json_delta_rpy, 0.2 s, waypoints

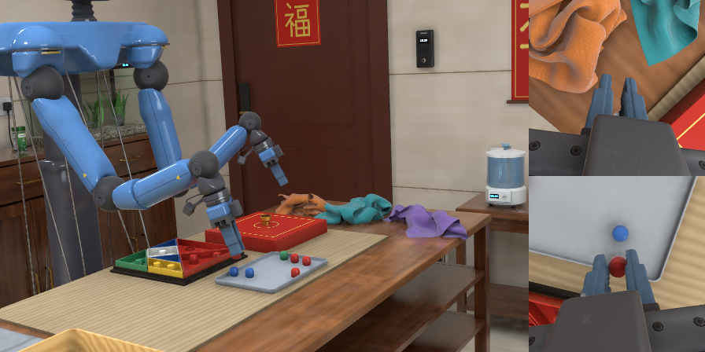R 660 -138 905, 28 12 -95, 40 -91 0, 21. L 413 454 952, 35 26 -90, 55 -83 -2, 13. Base. Camera 1698 -1468 1386, -57 80 -18, 82 57 -6

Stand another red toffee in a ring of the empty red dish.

{"right": {"position": {"x": -48.8, "y": 16.5, "z": -0.9}, "rotation": {"roll": -0.3, "pitch": 0.5, "yaw": 1.4}, "grip": 0.00}, "left": {"position": {"x": 0.0, "y": 0.1, "z": 0.2}}, "base": {"forward": 0.1, "left": 0.0, "turn_left": 0.0}}
